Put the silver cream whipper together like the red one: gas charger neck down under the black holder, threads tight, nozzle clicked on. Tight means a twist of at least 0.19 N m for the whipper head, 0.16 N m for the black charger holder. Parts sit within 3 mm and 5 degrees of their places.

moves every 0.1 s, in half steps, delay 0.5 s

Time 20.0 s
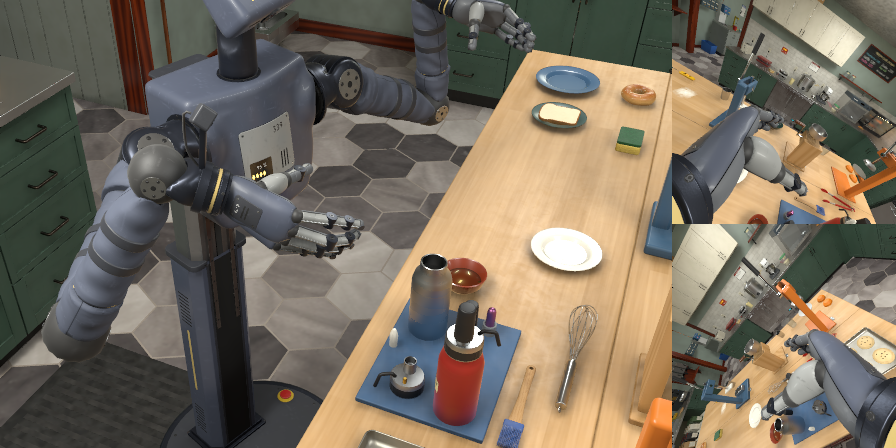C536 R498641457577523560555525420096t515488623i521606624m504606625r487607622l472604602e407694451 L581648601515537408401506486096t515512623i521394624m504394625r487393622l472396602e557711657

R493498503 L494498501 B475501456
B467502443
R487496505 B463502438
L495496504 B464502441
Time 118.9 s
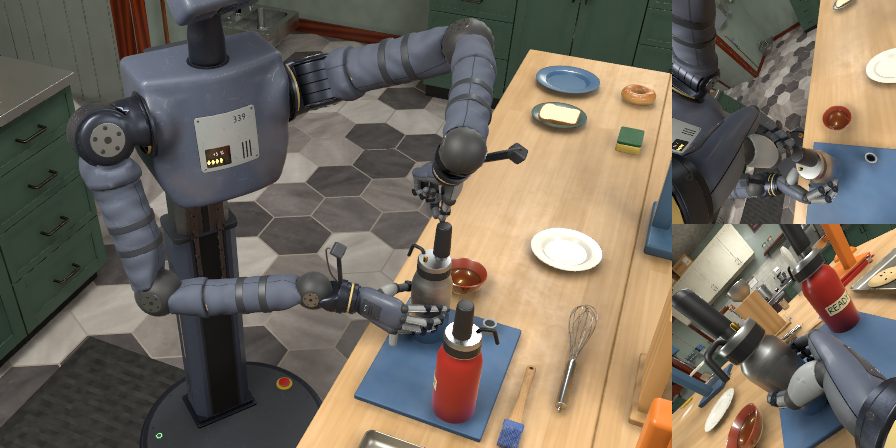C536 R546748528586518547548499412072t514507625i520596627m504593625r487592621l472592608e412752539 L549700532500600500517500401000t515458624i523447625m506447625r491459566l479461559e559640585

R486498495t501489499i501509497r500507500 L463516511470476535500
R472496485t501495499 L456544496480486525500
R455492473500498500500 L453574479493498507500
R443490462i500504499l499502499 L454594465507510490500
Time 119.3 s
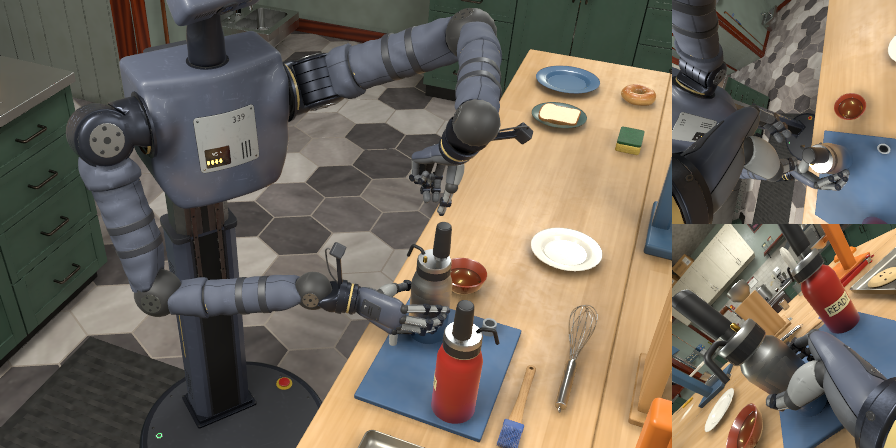C536 R545748528586518547548499412079t514503625i520597627m504596625r487595621l473594607e412752539 L546694534486598484530489405034t515477624i524429626m506428625r491459566l479461559e562639595

R433490456503496500500 L459600457516518477500
R427490451 L467600453521522471500
R428488449i500499500 L473598454524524470500e464520381
R435488457501498498500i500498501 L478600462525524471500e456528386
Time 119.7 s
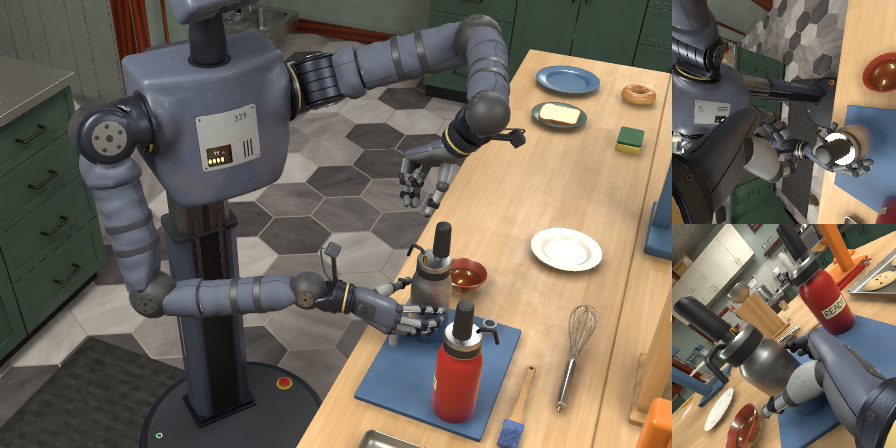C536 R541746526586519548549498413096t515491624i521602625m504603625r487603622l473600604e407752535 L537703534470588463546480414037t515479624i523428625m506427625r491459566l479461559e569650607

R445490466501496498500 L484600471524522473500e453542396
R461492482 L492596484518520478500e458556414
R480494501 L500584500513514485500e467572435
R493494510 L504566508509508491500e473564452
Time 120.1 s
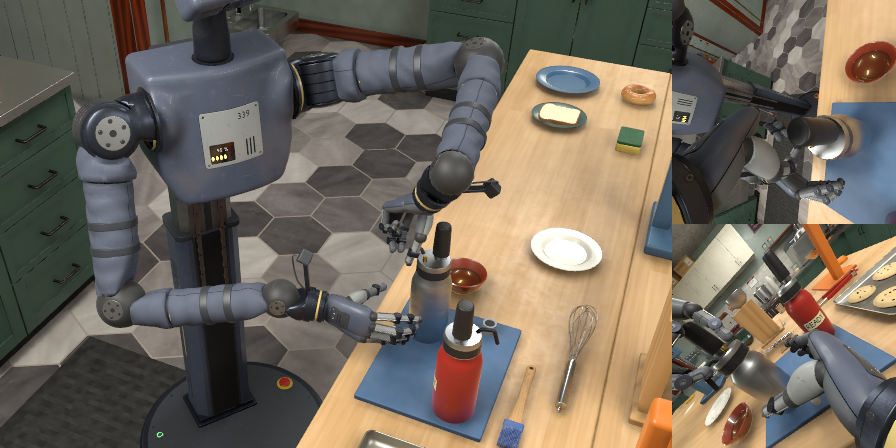C536 R528744518585518549550499413096t515490624i521605624m504603625r487603622l472601604e396750525 L532722527481596478531485406037t515479624i523428625m506427625r491459566l479461559e565652588

R495498507 L499544504
L494524498500502497500
L492510497
hold
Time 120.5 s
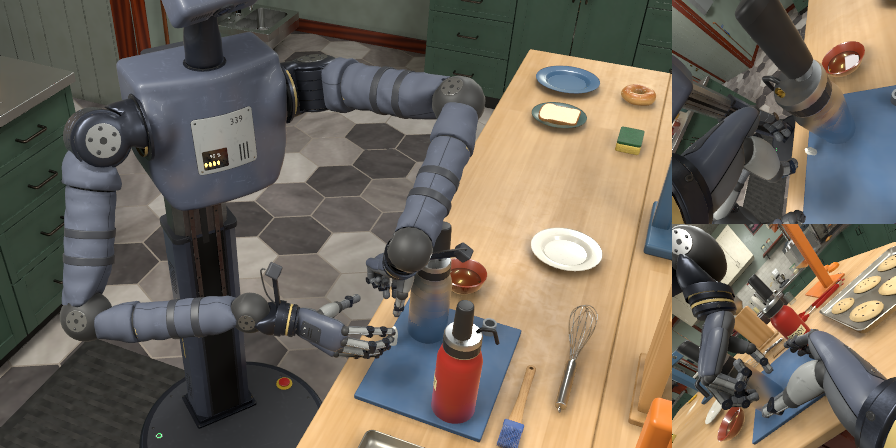C536 R517742509585517551551500414096t515491624i521603625m504604625r487603622l472601604e384745517 L529746520498600498513499401037t515479624i523428625m506427625r491459566l479461559e554663564

hold
hold
R499500504
hold
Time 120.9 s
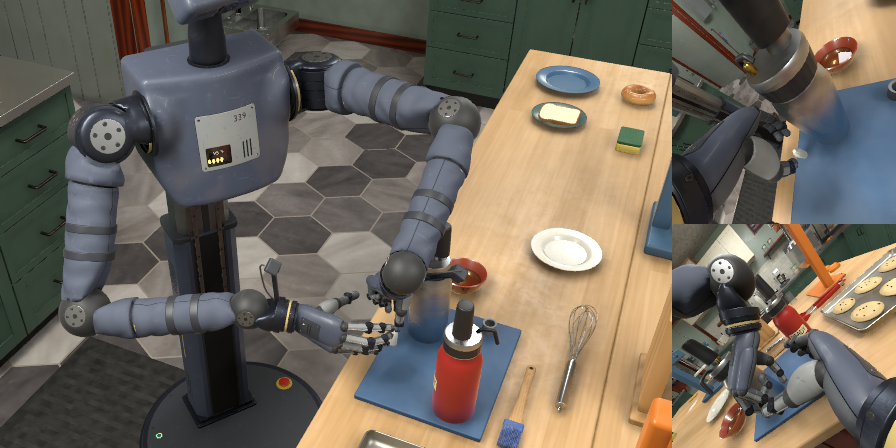C536 R516741510585517551551500414096t515491624i521603625m504604625r487603622l472601604e383745517 L529753520500600500511500401037t515479624i523428625m506427625r491459566l479461559e553668561

L497500500
L499502502
hold
hold
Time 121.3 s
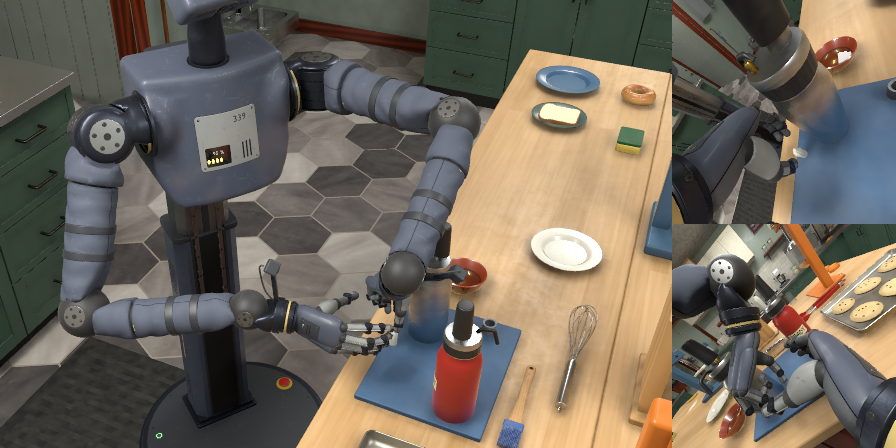C536 R517741510585517551551500414096t515491624i521603625m504604625r487603622l472601604e383745517 L530753521500600500511500401037t515479624i523428625m506427625r491459566l479461559e553668561

hold
L496510502t500497500i500503500m500503500
L496522502t500495500i500505500m500505500
L499532502502500501500i500505500
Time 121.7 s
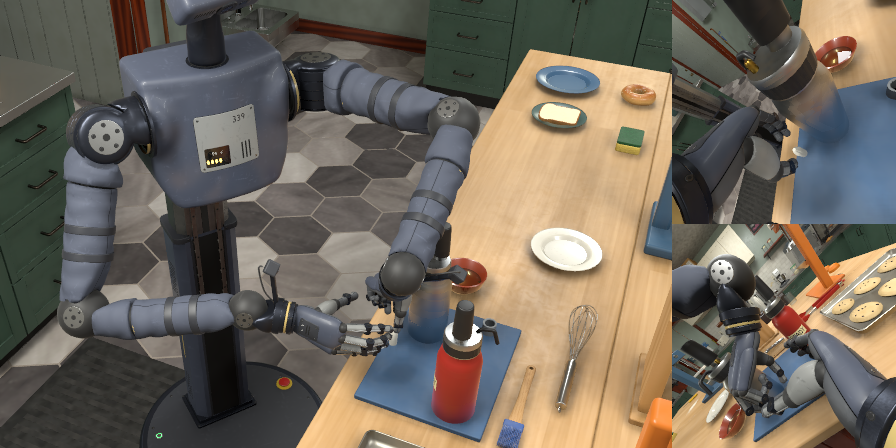C536 R516741510585517551551500414096t515491624i521603625m504604625r487603622l472601604e383744517 L530753520500600500511500401037t515479624i523428625m506427625r491459566l479461559e553668561

L500538503t500496500i500505500m500505500
L498530503t500496500i500505500m500505500
L498520503i500505500m500505500
L496510502t500496500i500505500m500505500
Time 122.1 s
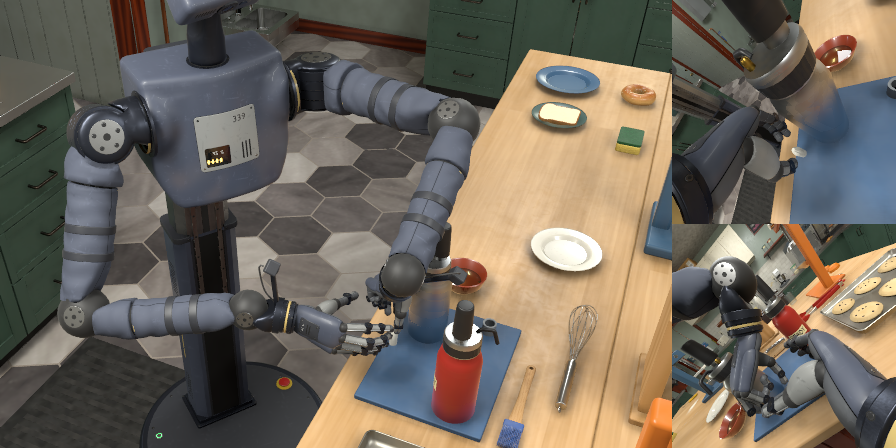C536 R516741510585517551551500414096t515491624i521603625m504604625r487603622l472601604e383744517 L529755520500600500511500401032t515477624i523430625m506430625r491459566l479461559e553669561

Lt500496500i500505500m500505500
Lt500496500i500505500m500505500
Lt500496500i500506500m500505500
Lt500496500i500506500m500505500
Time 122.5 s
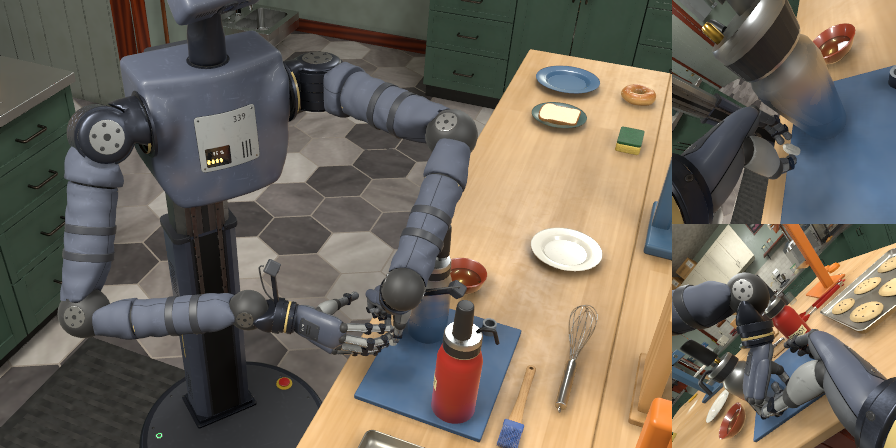C536 R516741510585517551551500414096t515491624i521603625m504604625r487603622l472601604e383744517 L530761520500600500511501401022t515472624i523435626m506435625r491459566l479461559e552673560

Lt500501500i500500499m500505500
Lt500495499i499503499m500502499
Lt501488497i499505498m500503498r499500498l500499498
Lt501487496r499500497l501500497
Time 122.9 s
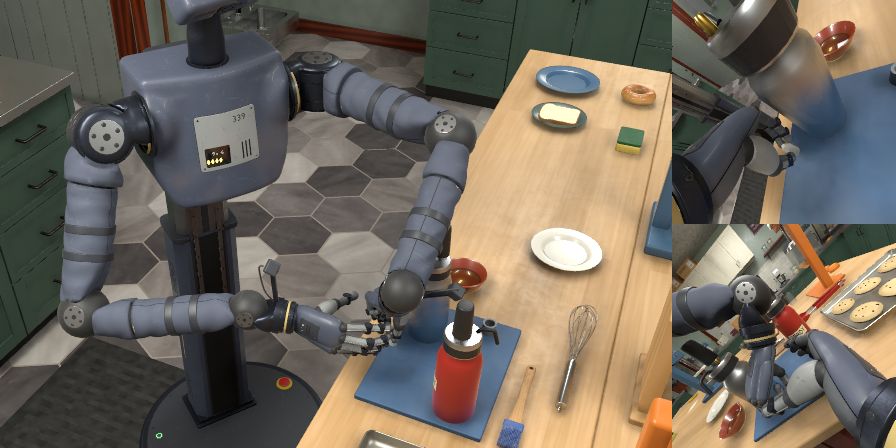C536 R516741510585517551551500414096t515491624i521603625m504604625r487603622l472601604e383744517 L529762520500600500511500401012t515468624i524441626m506441625r491459566l479461559e552674559

Lm499503498l501499497
L498494503t501489497i499507498m499506498r500500497l501499497e491500489
L498482503m499506497r500500497e491494491
L498456506500498500500l500500498e497478498
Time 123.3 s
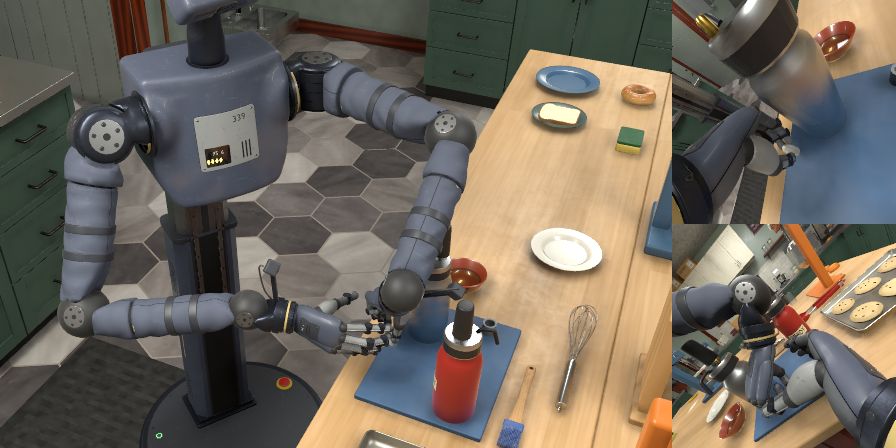C536 R516741510585517551551500414096t515491624i521603625m504604625r487603622l472601604e383744517 L529762520500600500511500401011t515469625i524443626m506444626r491459566l479461559e552674559

L499424509500494500500m500505498r500499497l500500498
R501500506 L500396514500488500500
R509504511 L502380521501480498500t502488496i498507497r500499497l500499498e514444529
R521506519 L509374521501474498500t502486496i498508497l500499498e512440535
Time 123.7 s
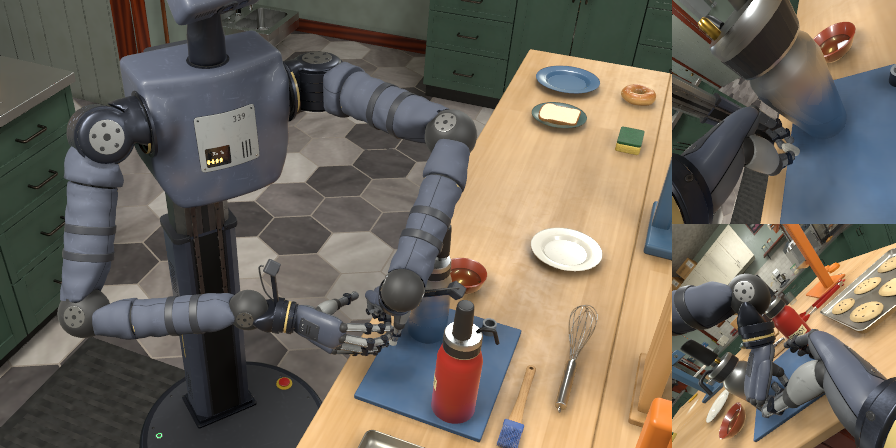C536 R516741510585517551551500414096t515491624i521603625m504604625r487603622l472601604e383745517 L529760520499600500511500401008t515467624i524443626m506444625r490459561l479460555e552672559

R532510525 L518374520500470500500t502485495i498509497m500506497r500499498e511446537
R541512529 L527382517500466500500l500499499e511458537
R547512533500498500500 L538396512500464500500r500499499e507468532
R551512536 L542432510500470500500r500499499e505486518
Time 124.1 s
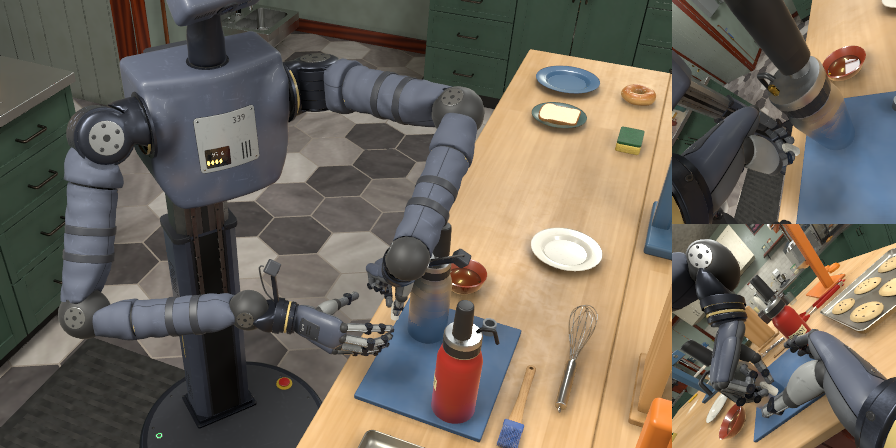C536 R517741510585517551551499414096t515491624i521603625m504604625r487603622l472601604e383745517 L530742522500600500518500402008t515467624i525443626m506444625r490459559l478460553e555664564

R551512536 L536480508500482500500e502502501
R551514536t500507501i500494501m500495500r500495500l500496502 L524510507e500512490
R549512535 L511518505501498498500t502490497i498507497m500504498
R543510533i500495500m500495500r500495500l500496502 L504514505
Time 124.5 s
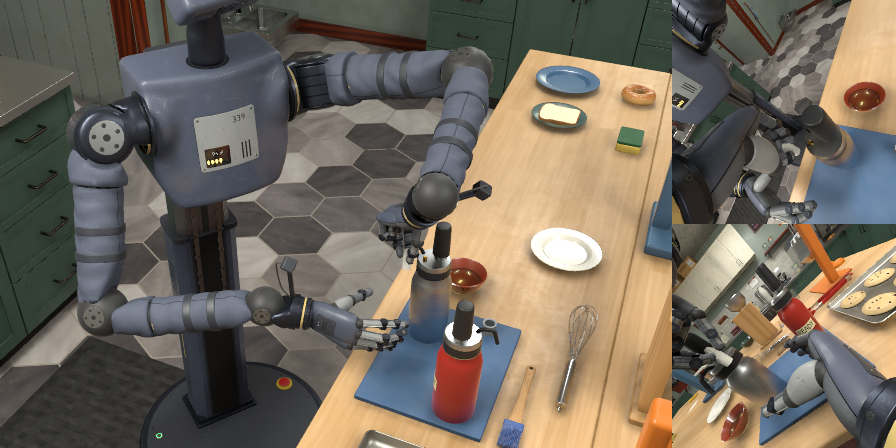C536 R526744516584517551552500415096t515491624i521603625m504604625r487603622l472601604e393748522 L536712526500600500544500410007t515466624i525444626m506444625r490458556l478458551e560648578

R536510528t500504500i500498499m500495500r500495500l500495502
R527506521502500501500i500498500m500495500r500495500l500495502 Lt502489497
R517504514t500503500i500496500m500495500r500495500
R507504507t500503500i500495500m500495500r500495500l500494501
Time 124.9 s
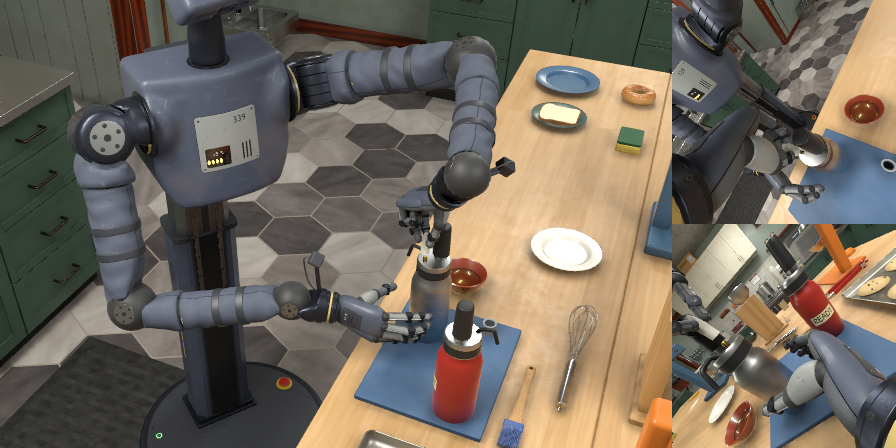C536 R539746524584517552552500415088t515496625i521598626m504600625r487600622l472598606e405750529 L542711527500600500551500414008t515466624i525444626m506444625r490457556l478458551e561648582

Rt500503500i500497500m500495500r500495500l500492501
R498502503t500503500i500502500m500495500r500495500
Rt500499500i501500500m501500500l500499500
Rt500505500i500496500m500499500r500499500l500504500
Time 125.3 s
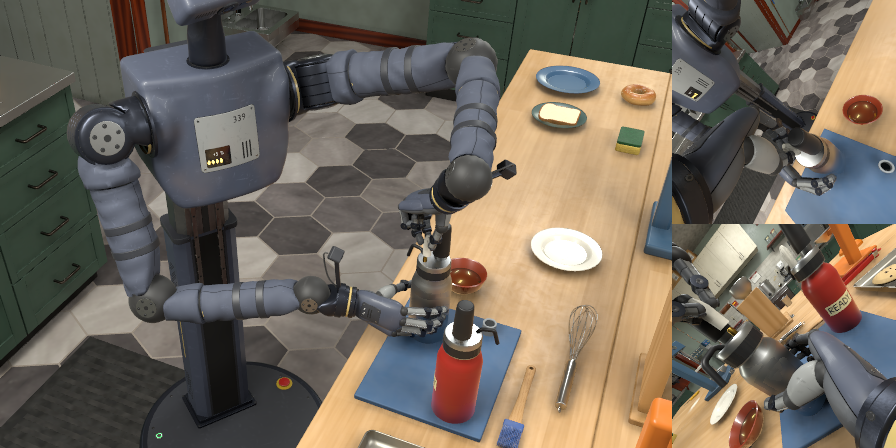C536 R545748528584517552552501415080t515500625i521595626m504595625r487594622l472592608e411751533 L543711527500600500551500414008t515467624i525444626m507444625r490457556l478458551e561648582

Rt500512501i500493501m500498500r500499500
Rt500515501i500493501m500496500r500498500
Rr500497500
Rt500513500i500492500m500495500l500499500
L496502502t503484495i497510497m499506498
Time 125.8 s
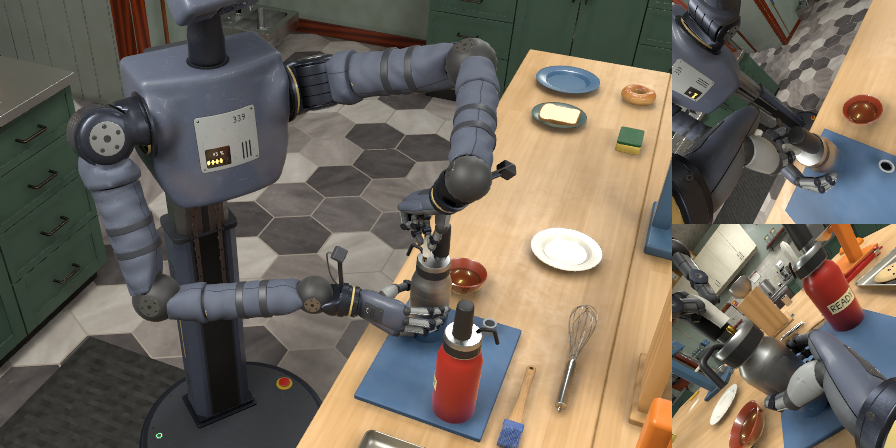C536 R546748528584517552552501415076t515501625i521594626m504591625r487589621l472585609e412751534 L543711527500600500551500414008t515467624i525444626m507444625r490457556l478458551e561648582

L496504502502500501500t503482494i497511496m499507497
Ri500494500 L495506504503500502500
L495506504503500502500
L496506502
hold
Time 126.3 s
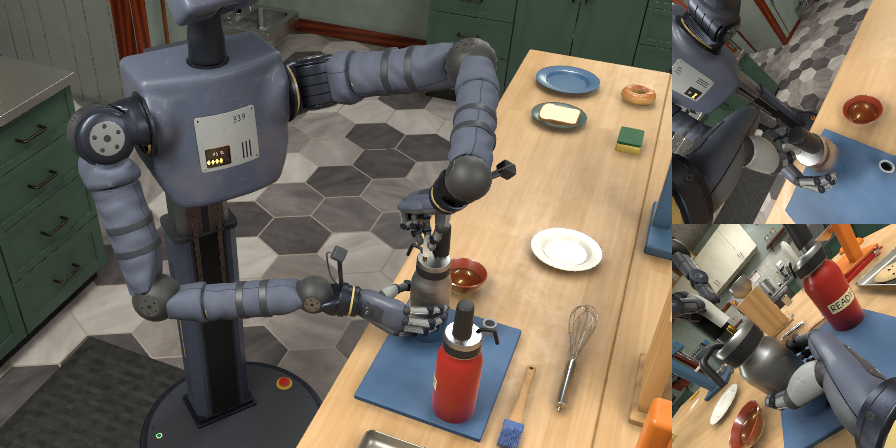C536 R546748528584517552552501415072t515503625i521590626m504590625r487589621l472588609e412751534 L543711527500600500551500414008t515467624i525444626m507444625r490457556l478458551e561648582

L498504503
L498508503
L496510502
L497514500t503481493i497512495
